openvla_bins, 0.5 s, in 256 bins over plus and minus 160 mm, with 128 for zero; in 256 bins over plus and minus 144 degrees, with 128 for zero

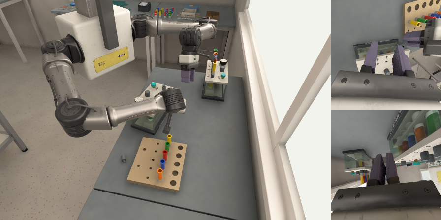R 32 -6 884, 3 15 99, -100 -6 4, 7. L 99 -137 899, -2 95 32, -52 26 -81, 32. Base. Camera 739, 1 -74 -67

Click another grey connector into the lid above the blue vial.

128 120 121 131 128 126 1 82 165 116 111 140 130 86 128 128 128
